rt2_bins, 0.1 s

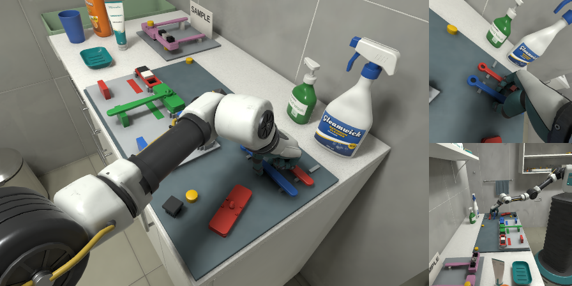R 628 -483 26, 0 0 -100, 82 -57 0, 24, tips 15 27 124, 24 67 125, 6 66 126, -10 40 66, -21 39 59. Base. Camera 223 -492 485, 66 22 -71, 36 -93 4

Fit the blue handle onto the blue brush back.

0 128 128 128 128 128 128 215 128 130 128 128 126 128 128 126 128 128 128 128 128 128 128 128 128 128
